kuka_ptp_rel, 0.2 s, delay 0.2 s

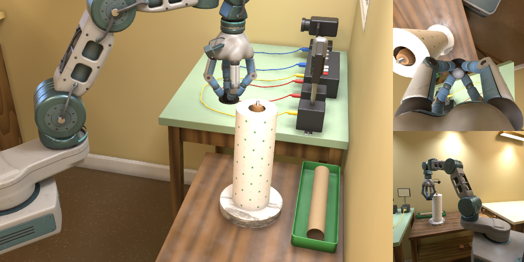R joints -11 24 25 70 0 87 -80, 637 -64 1071, -2 0 -100, 40 92 0, 26, tips 0 -23 156, 23 0 157, 0 22 157, -23 0 157. Torso joints 582. Base. Camera -3 -954 1592, 45 74 -51, 85 -52 0

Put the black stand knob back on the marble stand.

PTP_REL {A1 5.83, A2 -4.29, A3 3.90, A4 -9.56, A5 -0.90, A6 4.72, A7 -15.75}
GRIP(11.8)
